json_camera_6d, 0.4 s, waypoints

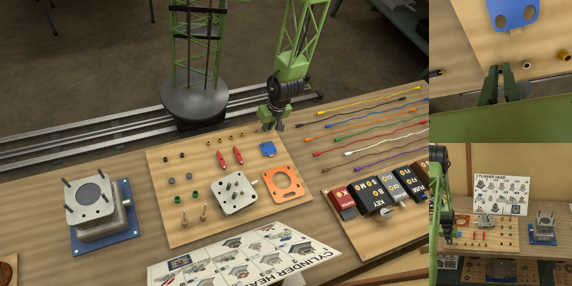R 202 -52 1062, -9 53 84, -94 25 -25, 12. Base. Camera 864, 9 -53 -85
{"arm": {"position": [0.202, -0.052, 1.062], "rotation": [0.339, 0.813, -0.474, -0.937, 0.245, -0.250], "gripper": 0.012}, "base": [0.000, 0.000, 0.000]}

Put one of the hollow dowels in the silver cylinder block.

{"arm": {"position": [0.202, -0.054, 1.059], "rotation": [0.339, 0.813, -0.474, -0.937, 0.245, -0.250], "gripper": 0.001}, "base": [0.000, 0.000, 0.000]}
